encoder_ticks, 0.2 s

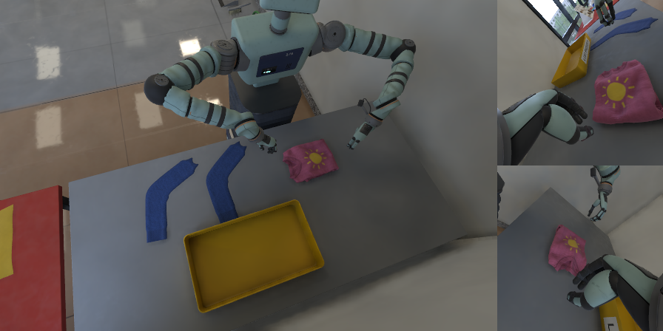R joints 104 82 -102 131 96 -37 21, 409 -150 143, -1 -2 -100, 47 88 -2, 14, tips 13 26 104, 18 53 105, 3 53 105. L joints 62 79 -52 115 106 -58 12, 489 211 143, 1 -2 -100, -61 79 -2, 14, tips 13 -26 104, 18 -53 105, 4 -53 105. Torso joints 215. Base. Camera 788 -390 998, -36 16 -92, 31 95 4
3236,2977,886,3544,3137,1629,2283,14,13,26,104,18,53,105,3,53,105,2757,2948,1452,3351,3258,1388,2183,14,13,-26,104,18,-53,105,4,-53,105,215,0,0,2048

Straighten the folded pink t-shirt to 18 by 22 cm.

3287,2852,873,3516,3096,1611,2395,19,13,23,104,18,55,105,3,55,105,2734,2937,1471,3328,3301,1411,2092,19,13,-23,104,18,-55,105,4,-56,105,214,0,0,2048
